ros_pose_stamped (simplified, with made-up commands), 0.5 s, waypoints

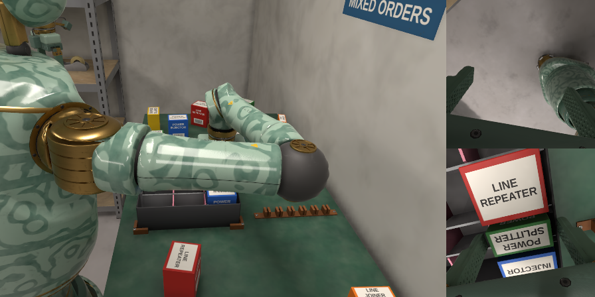R 426 -220 85, -1 0 -100, 74 -67 -1, 86. L 339 461 232, 0 0 -100, 0 -100 0, 110. Base. Camera -82 -654 558, 67 56 -49, 66 -75 5
right_pose: {position: {x: 0.4265, y: -0.2201, z: 0.0851}, orientation: {x: -0.913, y: -0.408, z: 0.003, w: 0.003}}
right_gripper: {position: 0.0858}
left_pose: {position: {x: 0.3390, y: 0.4606, z: 0.2316}, orientation: {x: -1.000, y: 0.000, z: 0.000, w: 0.000}}
left_gripper: {position: 0.1100}
base: {forward: 0.0000, left: 0.0000, turn_left: 0.000}

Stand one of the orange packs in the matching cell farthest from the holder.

right_pose: {position: {x: 0.4227, y: -0.2502, z: 0.1206}, orientation: {x: -0.913, y: -0.408, z: 0.003, w: 0.003}}
left_pose: {position: {x: 0.3389, y: 0.4606, z: 0.2317}, orientation: {x: -1.000, y: 0.000, z: 0.000, w: 0.000}}
